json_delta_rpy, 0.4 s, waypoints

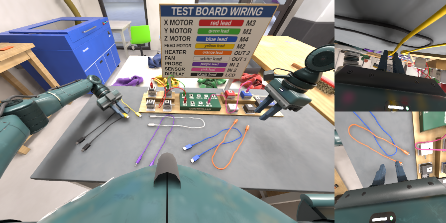R 402 -358 143, -1 20 -98, 100 -5 -2, 28. L 498 219 33, -46 -68 -57, 83 -55 -1, 15. Base. Head 0 47. Camera 110 0 467, 68 0 -73, 0 -100 0

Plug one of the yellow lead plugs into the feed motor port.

{"right": {"position": {"x": -1.1, "y": 0.0, "z": -0.2}, "rotation": {"roll": -0.7, "pitch": 0.0, "yaw": 0.0}}, "left": {"position": {"x": 19.2, "y": 35.1, "z": 88.2}, "rotation": {"roll": 17.6, "pitch": -11.4, "yaw": -19.2}, "grip": 0.00}, "base": {"forward": 0.1, "left": 0.7, "turn_left": 0.0}, "head": {"pan": 0.1, "tilt": 0.0}}
